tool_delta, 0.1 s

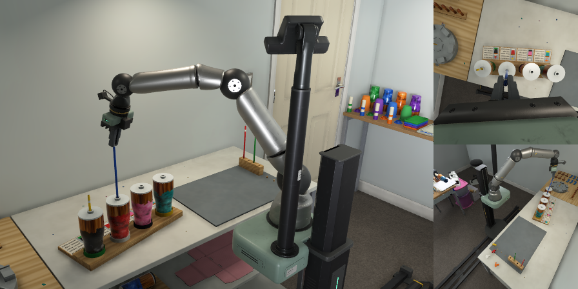R -349 565 1389, -24 96 13, 49 0 87, 7. Base. Camera 986, 1 38 93, 100 -2 0

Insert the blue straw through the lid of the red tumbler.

R498500507500500500499
